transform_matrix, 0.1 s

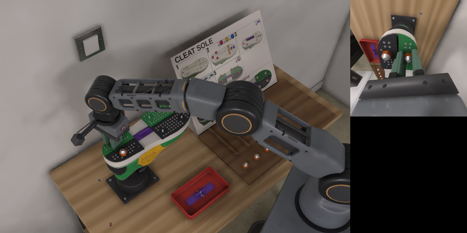R 644 165 226, 0 0 -100, 100 -6 0, 18. Camera 142 633 1118, 34 -54 -77, -85 -52 -1
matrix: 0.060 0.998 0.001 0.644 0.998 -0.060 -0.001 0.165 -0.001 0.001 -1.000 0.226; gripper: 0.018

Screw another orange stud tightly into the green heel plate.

matrix: 0.525 0.851 0.000 0.644 0.851 -0.525 -0.002 0.164 -0.001 0.001 -1.000 0.226; gripper: 0.000
